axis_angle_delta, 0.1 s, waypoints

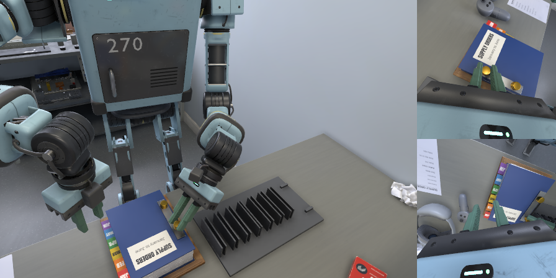R 459 -210 905, 0 -1 -100, -61 79 -1, 30. L 481 -27 832, 28 -65 -71, -92 -39 0, 18. Base. Camera 852 -145 1385, -71 35 -61, 39 92 7

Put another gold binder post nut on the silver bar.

right position: 0.0 0.0 0.0
left position: 0.0 0.0 -0.2; rotation: -0.63 0.78 0.04 0.5; gripper: 0.0
base: 0.0 0.0 0.0
